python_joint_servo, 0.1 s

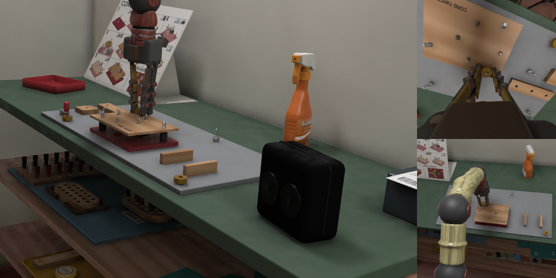R joints -12 18 27 81 0 55 161, 637 134 79, 0 0 -100, -53 85 0, 26. Torso joints 294. Base. Camera 68 -1362 435, 44 86 -26, 89 -44 7
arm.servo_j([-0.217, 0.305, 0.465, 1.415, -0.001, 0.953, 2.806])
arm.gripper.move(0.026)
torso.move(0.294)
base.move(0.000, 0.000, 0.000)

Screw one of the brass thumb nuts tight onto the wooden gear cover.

arm.servo_j([-0.217, 0.305, 0.465, 1.415, -0.002, 0.954, 2.903])
arm.gripper.move(0.016)
